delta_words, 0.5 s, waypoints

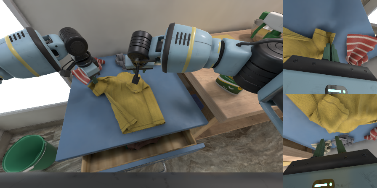R -11 354 426, -4 85 52, -100 -1 -6, 34. L -232 387 388, -3 99 13, -70 -11 71, 3. Base. Head 0 52. Camera 568, 0 79 62, 100 0 0

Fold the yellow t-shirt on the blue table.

R left 10 down 14 away 32 tipaway 3 L away 1 tipaway 0 close 3 B500500500
